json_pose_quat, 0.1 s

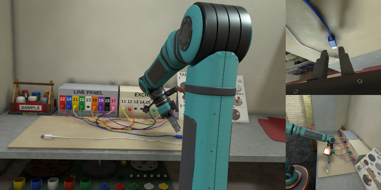R 565 -160 55, -24 -52 -82, 90 -43 0, 22. Camera -344 260 381, 94 -27 -19, -26 -96 6
{"arm": {"position": [0.565, -0.160, 0.055], "rotation": [0.160, 0.806, 0.511, -0.252], "gripper": 0.022}}

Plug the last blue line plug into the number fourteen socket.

{"arm": {"position": [0.564, -0.164, 0.035], "gripper": 0.021}}
